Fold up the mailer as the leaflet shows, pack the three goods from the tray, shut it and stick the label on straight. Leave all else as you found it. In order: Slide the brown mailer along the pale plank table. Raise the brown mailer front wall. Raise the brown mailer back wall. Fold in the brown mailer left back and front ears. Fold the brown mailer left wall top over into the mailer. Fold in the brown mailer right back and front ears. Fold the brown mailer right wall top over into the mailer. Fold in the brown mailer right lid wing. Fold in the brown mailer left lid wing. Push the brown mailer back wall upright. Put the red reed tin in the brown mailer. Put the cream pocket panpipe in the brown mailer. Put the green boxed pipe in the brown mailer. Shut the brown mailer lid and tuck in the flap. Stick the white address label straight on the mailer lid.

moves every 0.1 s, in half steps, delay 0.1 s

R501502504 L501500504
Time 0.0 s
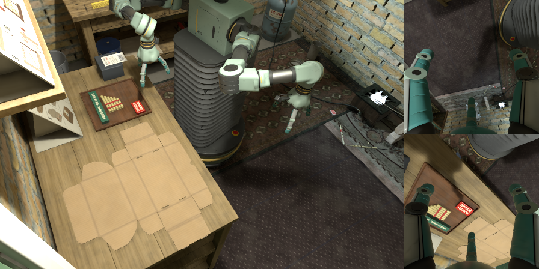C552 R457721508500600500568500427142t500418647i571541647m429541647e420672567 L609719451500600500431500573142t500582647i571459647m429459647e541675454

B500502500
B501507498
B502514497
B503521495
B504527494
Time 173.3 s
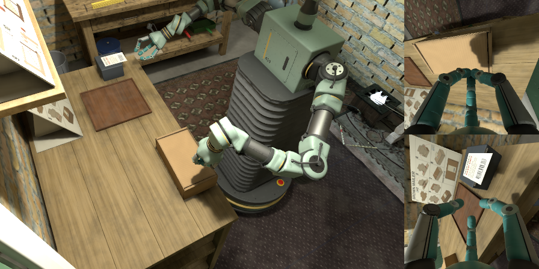C552 R437730554422550463550586509035t500475647i522513647m478513646e534690623 L518718390479596518573528437000t500506646i506495647m493495647e596682368

R449520591508476531500
R466512561505482522500
hold
R494504513
hold
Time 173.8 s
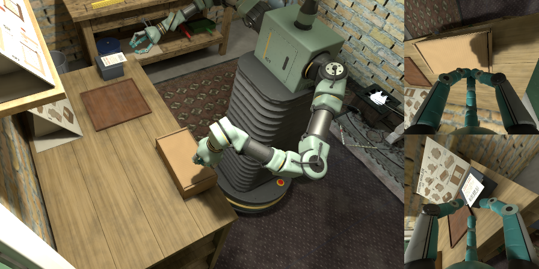C552 R428732569420538453533593519035t500475647i522513647m478513646e534685624 L518718390479596518573527437000t500506646i506495647m493495647e596682368

hold
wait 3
R498504502
R496506502
hold
hold
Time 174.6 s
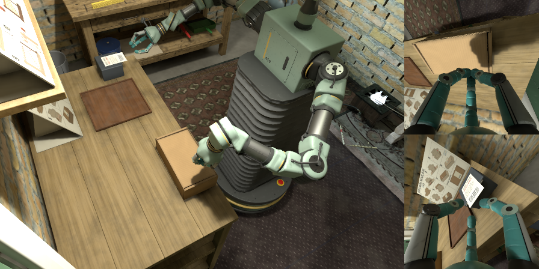C552 R428732569420538453533593519035t500475647i522513647m478513646e534685624 L518718390479596518573527437000t500506646i506495647m493495647e596682368

hold
R498506502498500502500
R490520501493500511500
R481538496488498520500
R473550491484498528500
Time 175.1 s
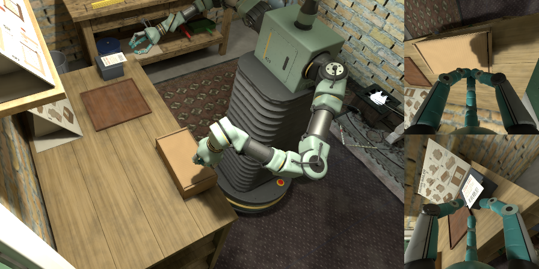C552 R427734569419534453530594517035t500475647i522513647m478513646e534687624 L518718390479596518573527437000t500506646i506495647m493495647e596682368

R463554483482498533500
R461550477482500531500
R456536473487500524500
R458522473490500515500
R461510479
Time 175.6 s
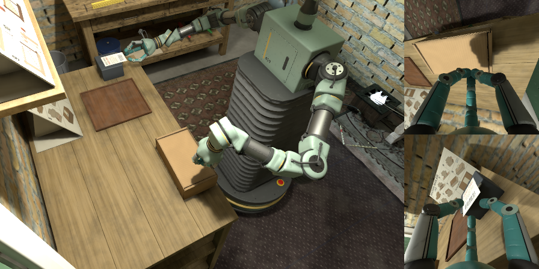C552 R419742564415511449510599506035t500475647i522513647m478513646e534711612 L518718390479596518573527437000t500506646i506495647m493495647e596682368

R470506486
R483502494
hold
hold
R498502502
hold
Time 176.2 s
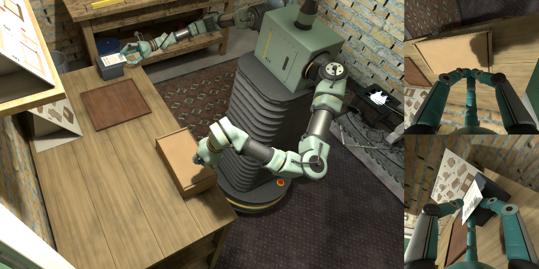C552 R414742561414509449508600504035t500475647i522513647m478513646e529715607 L518718390479596518573527437000t500506646i506495647m493495647e596682368

Rt500506500i495497500m505497501
Rt500510501i494496501m506496501
Rt500510501i494496501m506496501
Rt500512499i492495500m508496500
Rt500512497i491495498m509495499
Ri490494497m510495498
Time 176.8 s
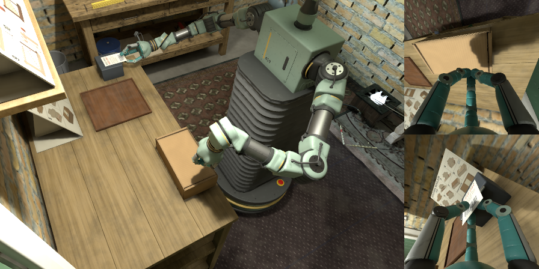C552 R414742561414509449508600504013t500489647i514508648m486508647e529715607 L518718390479596518573527437000t500506646i506495647m493495647e596682368

Ri491495497m509495497
Rt500506497i490493495m511493495
Rt500509496i489493494m512492493
Rt500512495i489491493m512491492
Rt500514494i489491492m512491491
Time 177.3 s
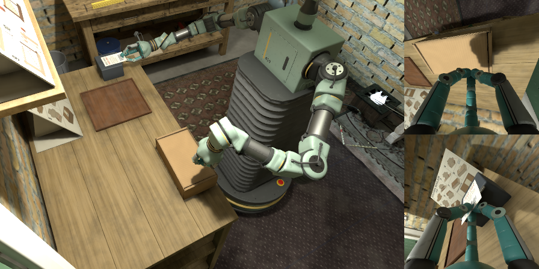C552 R414742561414509449508600504000t500493646i506505646m494505646e529715607 L518718390479596518573527437000t500506646i506495647m493495647e596682368

Rt500515492i489490491m512490491
Rt500516491i489489491m512489491
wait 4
R501504504
R501506504
hold
hold
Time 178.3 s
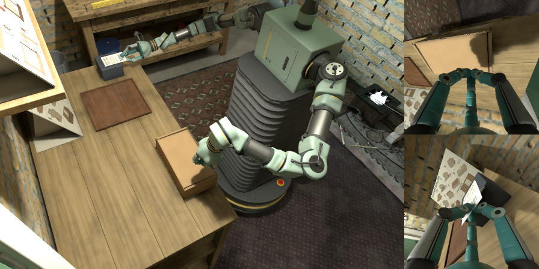C552 R414742561414509449508600504000t500494647i506505646m494505646e529715607 L518718390479596518573527437000t500506646i506495647m493495647e596682368

hold
hold
hold
Re506506499
Re509512495
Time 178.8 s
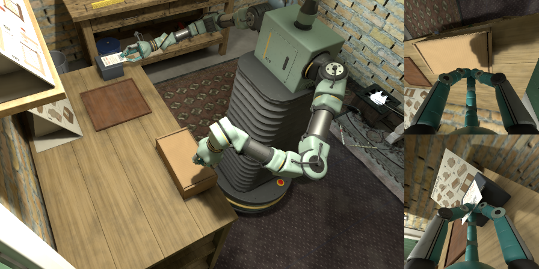C552 R414743561414509449508600504000t500494647i506505646m494505646e529715607 L518718390479596518573527437000t500506646i506495647m493495647e596682368

Re511516493
Re509516493
hold
R501502504e508510497
R501494504502500498500e503492510
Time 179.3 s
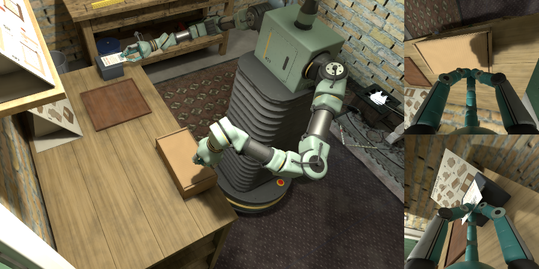C552 R414743561414509449508600504000t500494647i506505646m494505646e530719605 L518718390479596518573527437000t500506646i506495647m493495647e596682368

R499482504505500493500e497472523
R498466502507500489500e489440540
R500450500506500487500
R509426489507500489500
R523414473505500489500
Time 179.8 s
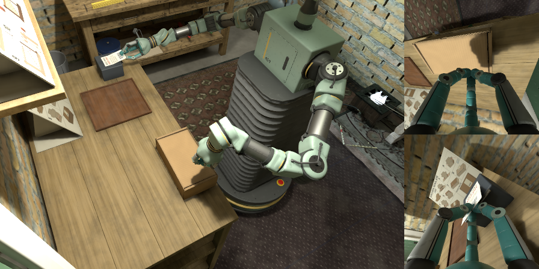C552 R414738561415515449513599508000t500494646i506505646m494505646e530713609 L518718390479596518573527437000t500506646i506495647m493495647e596682368

R542424448505500493500
R555448426503500496500
R568472406
R575482393500500498500
R584490382e494518489
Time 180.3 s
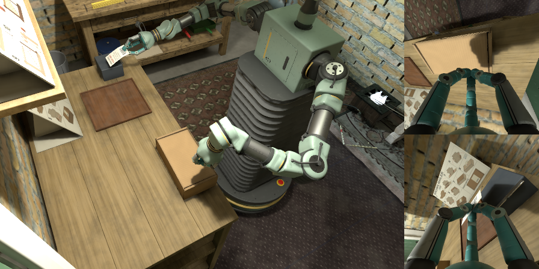C552 R423724549416521450518598511000t500494646i506505646m494505646e530698617 L518718390479596518573527437000t500506646i506495647m493495647e596682368

R588490374e489536475
R594494367e485558460
R597494362500500500500e478574440
R599496360e477592418
R599496358500500498500e476606394
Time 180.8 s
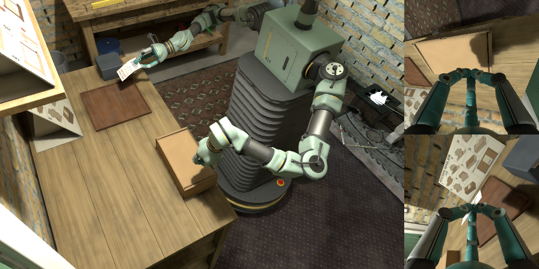C552 R442721522416522451519598511000t500494646i506505646m494505646e529708611 L518718390479596518573527437000t500506646i506495647m493495647e596682368

R595496359e481614371
R593498361e487614352 L497500504
R591498365502500498500e495608337 L480500515501496494500
R592498369e506596326 L459500527503492490500
R590498371503500496500e516586316 L439500540504488483500
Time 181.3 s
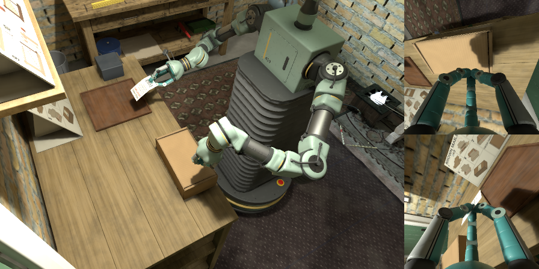C552 R463721491416523451520597511000t500494646i506505646m494505646e527732585 L517718390480596518574527438000t500506646i506495647m493495647e594682368

R590498371503500496500 L426500548504486481500
R590498371503500496500 L420500553503484479500
R590498369501500496500 L422500552503484479500m505503497
R588498370501500496500 L435500543502488484500
R588498370501500496500e547508331 L452500532500490488500
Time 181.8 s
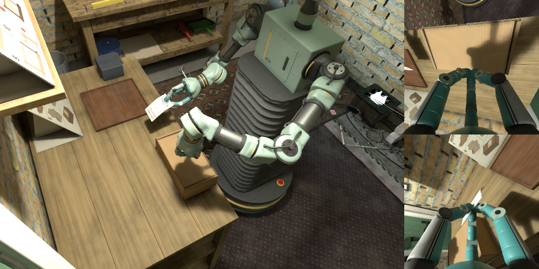C552 R483720463416526452523596513000t500494646i506505646m494505646e534747549 L502718399492598520583518447000t500506646i506495647m493495647e574676379

R588498370501500496500e528488343 L472500520
R586500370503500496500e505470356
R582506370503500494500e500460363
R575514375503500492500e502454375 L501500504500500500500
R558520400503500494500e503460401
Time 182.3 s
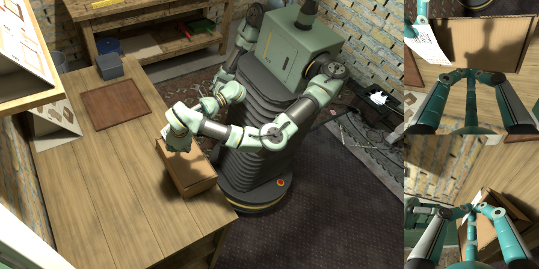C552 R501720434417530453526595515000t500494646i506505646m494505646e540746518 L495718403496598520586514450000t500506646i506495647m493495647e566674385

R539522430503500496500e505470431
R522518465501500496500e505482459
Re503490477
hold
R500502502
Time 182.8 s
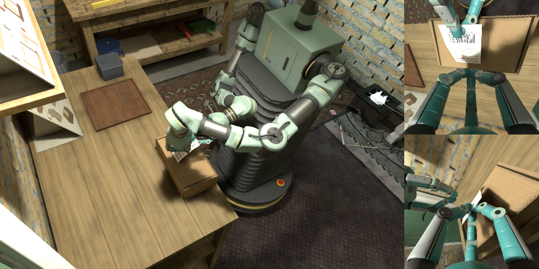C552 R510724419418534454530594517000t500494646i506505646m494505646e541741505 L495718403496598520586514450000t500506646i506495647m493495647e566674385

L500502502
hold
hold
hold
R501498504
hold
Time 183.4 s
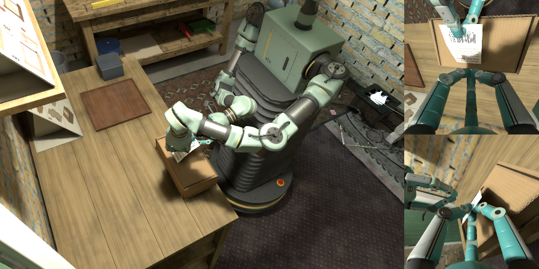C552 R510724419418534454530594517000t500494646i506505646m494505646e541741505 L495718403496598520586514450000t500506646i506495647m493495647e566674386

hold
hold
R501516504502500498500 L503504506
R503530506503500494500 L503508510
R501544506507500489500 L504512512
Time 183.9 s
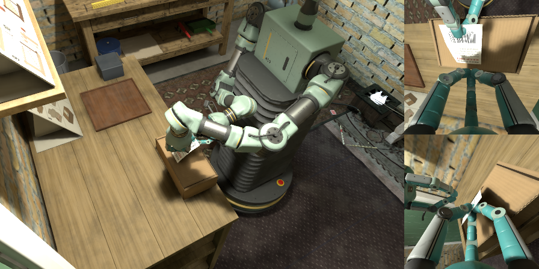C552 R510725419418535454531594517000t500494646i506505646m494505646e541741505 L495718404496598520586514450000t500506646i506495647m493495647e566674386

R501548504506500485500 L502514512
R500546502508500483500e503496492 L501514510
R500540502510500483500e496492486 L501514510
R500530502510500483500e498490482
R500522502508500483500 L503506506
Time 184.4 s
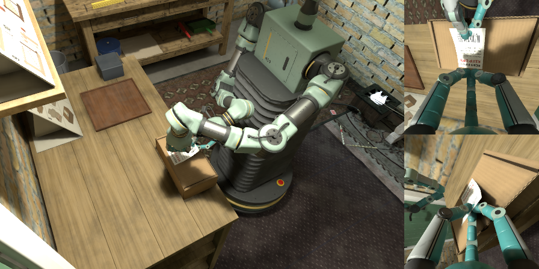C552 R510734420423547457541588523000t500494646i506505646m494505646e542742506 L496721405496598520586514450000t500506646i506495647m493495647e566676386

R500512502507500489500
hold
hold
L501500504
hold
